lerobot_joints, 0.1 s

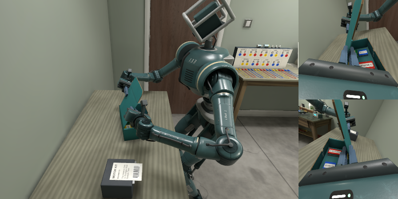R joints 40 27 -41 94 115 -60 -93, 458 20 163, -8 99 -15, 87 14 47, 7. L joints 19 64 -26 108 140 -51 -108, 434 180 164, 22 -96 -16, -87 -12 -48, 7. Torso joints 350. Base. Camera 431 915 635, -9 -87 -49, -100 9 2
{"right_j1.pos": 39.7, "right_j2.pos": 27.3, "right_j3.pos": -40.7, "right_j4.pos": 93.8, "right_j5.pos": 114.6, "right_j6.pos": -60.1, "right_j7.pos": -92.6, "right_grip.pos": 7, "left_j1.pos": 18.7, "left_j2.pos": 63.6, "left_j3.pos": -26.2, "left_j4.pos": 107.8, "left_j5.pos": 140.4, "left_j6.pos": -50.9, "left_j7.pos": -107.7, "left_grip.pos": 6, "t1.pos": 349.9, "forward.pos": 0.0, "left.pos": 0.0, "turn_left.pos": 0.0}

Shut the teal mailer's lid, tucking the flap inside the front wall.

{"right_j1.pos": 35.3, "right_j2.pos": 27.9, "right_j3.pos": -39.3, "right_j4.pos": 97.7, "right_j5.pos": 112.4, "right_j6.pos": -57.3, "right_j7.pos": -100.6, "right_grip.pos": 0, "left_j1.pos": 11.4, "left_j2.pos": 63.3, "left_j3.pos": -21.8, "left_j4.pos": 111.1, "left_j5.pos": 139.6, "left_j6.pos": -47.6, "left_j7.pos": -117.9, "left_grip.pos": 0, "t1.pos": 349.7, "forward.pos": 0.1, "left.pos": 0.0, "turn_left.pos": 0.0}
